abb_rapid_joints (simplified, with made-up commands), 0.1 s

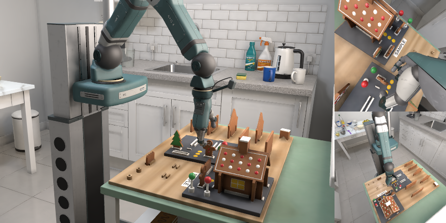R joints 17 34 106 39 80, 541 -106 109, 9 59 -80, -9 -80 -60, 37, tips 15 11 114, 15 83 115, 6 44 75. Torso joints 685. Base. Camera 886 -1111 489, -43 86 -28, 89 45 2
MoveAbsJ [16.6,33.7,105.9,39.4,80.3], v10, fine, tool0;
g_MoveTo 37.4;
Set_thumb [14.8,10.7,114.3];
Set_index [15.5,82.7,114.6];
Set_middle [6.0,43.6,74.5];
Set_torso [684.7];
Set_base [0.0,0.0,0.0];

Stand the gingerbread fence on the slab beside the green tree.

g_MoveTo 33.8;
Set_thumb [14.6,10.5,113.9];
Set_index [20.5,76.7,117.6];
Set_middle [6.0,38.6,75.5];
